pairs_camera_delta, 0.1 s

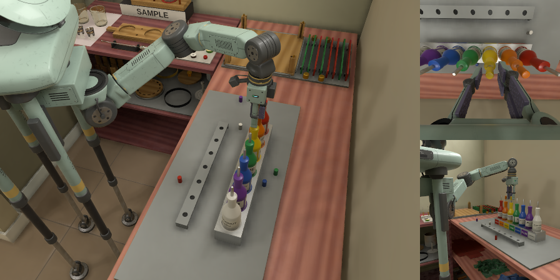R 142 -69 1031, 3 67 74, 31 -71 63, 32. Base. Camera 981, -4 -67 -74

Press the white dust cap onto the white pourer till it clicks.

position x=-13 y=-8 z=-2 rotation rx=+0.1 ry=+0.1 rz=-0.1 | base forward=+0 left=+0 turn_left=+0.0
